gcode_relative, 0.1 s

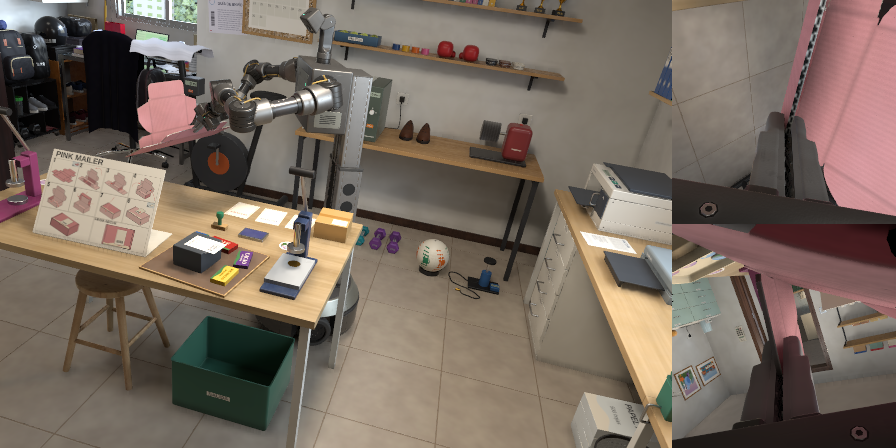R 586 -232 201, 68 69 -25, -69 72 10, 2. L 587 15 264, 48 -49 -73, 52 -51 68, 2. Base. Camera 586 2276 914, -27 -87 -42, -96 23 13

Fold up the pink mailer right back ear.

T1 G91 G1 X-6.3 Y6.4 Z-2.5 A-6.4 B-6.0 C0.3 S0.0
T2 G91 G1 X0.0 Y0.0 Z0.0 A0.1 B0.1 C0.0 S0.1
